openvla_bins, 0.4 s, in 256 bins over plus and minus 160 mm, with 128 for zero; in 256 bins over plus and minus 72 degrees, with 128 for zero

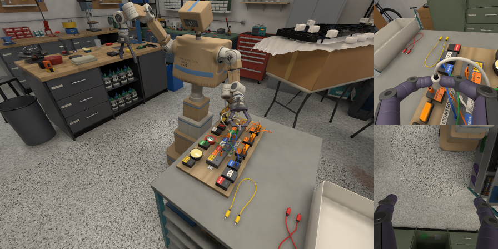R -395 -442 1126, -2 81 59, 81 36 -47, 126, tips 0 -74 146, 0 74 147. L 274 16 858, -6 93 -36, -97 4 25, 8, tips 0 13 130, 0 -11 130. Base. Camera 1551, 0 -80 -60

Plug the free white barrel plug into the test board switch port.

128 128 128 128 128 128 255 128 128 128 128 128 128 116 127 130 127 113 134 0 128 129 130 128 126 130 128 128 128
